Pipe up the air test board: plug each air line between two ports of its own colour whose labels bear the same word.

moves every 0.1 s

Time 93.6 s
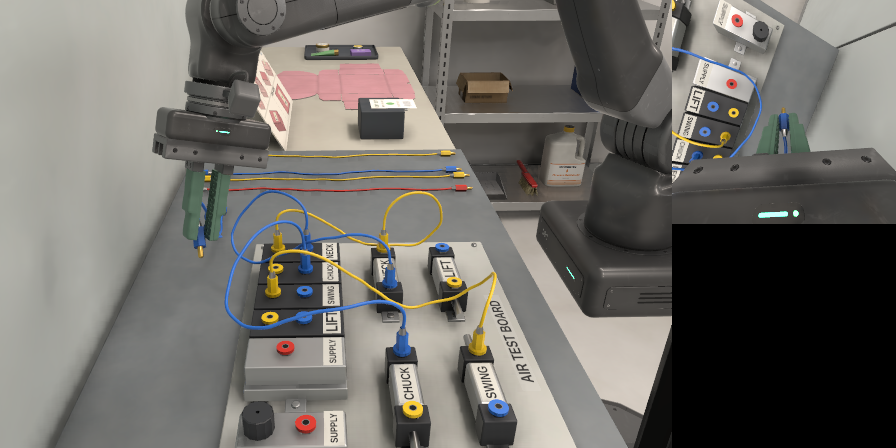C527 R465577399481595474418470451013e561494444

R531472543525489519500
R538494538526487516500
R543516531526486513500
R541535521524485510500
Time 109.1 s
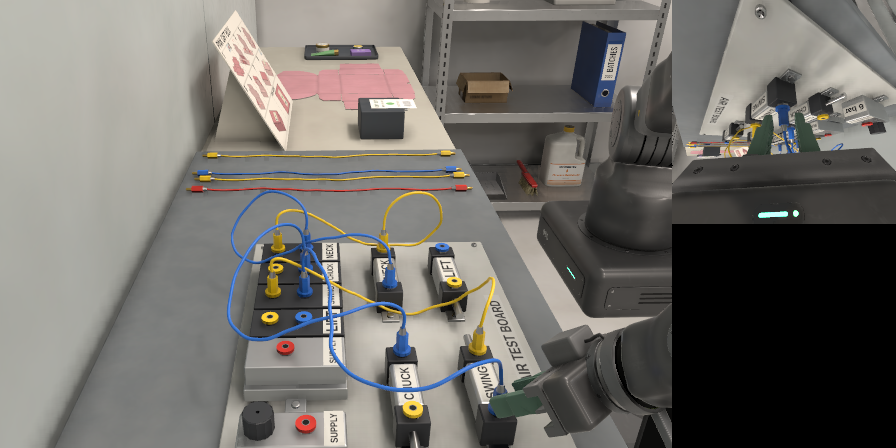C527 R546610370454571553424499435028e602506399

R506460499489508498500
R494455514486512498500
R480460531487514497500
R470470541487515497500
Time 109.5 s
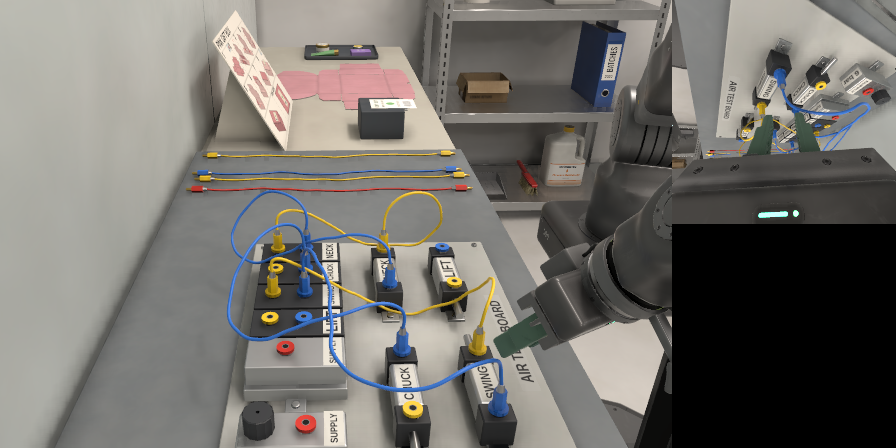C527 R543593375464581546415491449028e601492414

R466477545487516497500
R465481548488516498500
R464485549489515498500
R464488549488515499500
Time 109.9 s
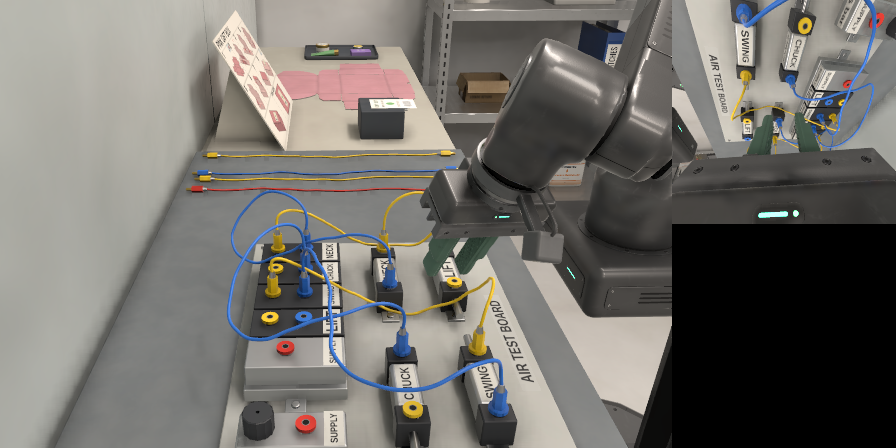C527 R528585395477590536405487472028e593483431

R465490549488514500500
R465492550488514501500
R465494551488514501500
R465496551488514502500
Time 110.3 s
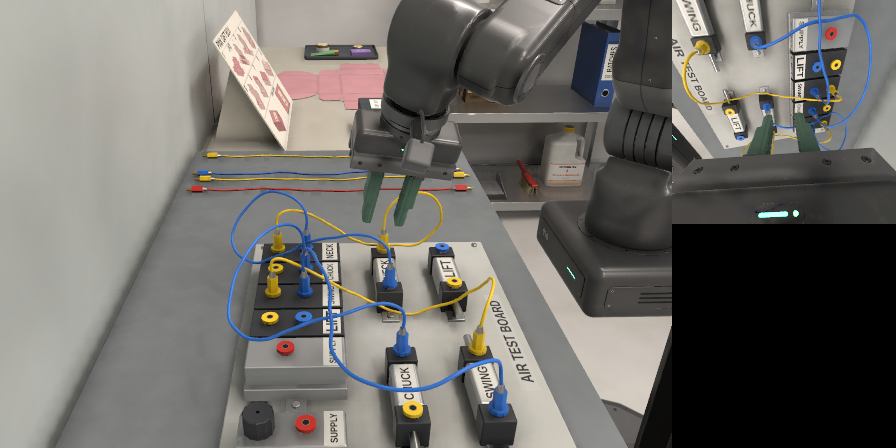C527 R512582416484596523401484496028e588478446

R465497551488514503500
R465498552488514503500
R465500552487514504500
R466503552487514505500
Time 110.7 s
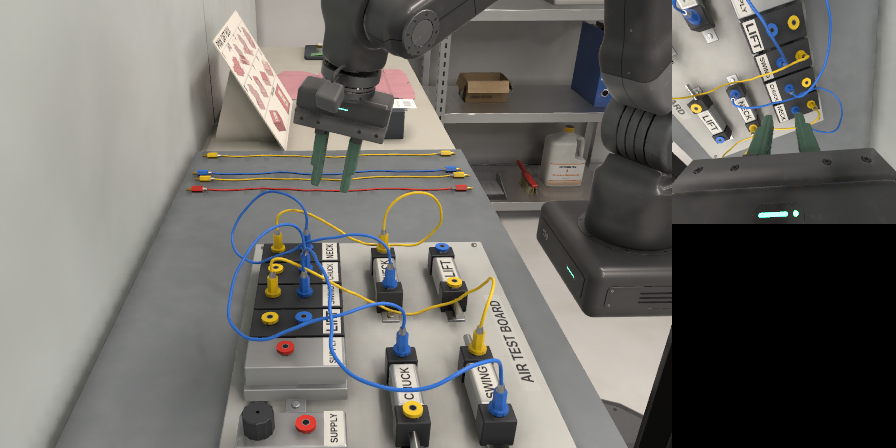C527 R497581438483598508404482520028e583477457

R467505553488514506500
R466507553488514507500
R466508552488514507500
R466509552488515508500
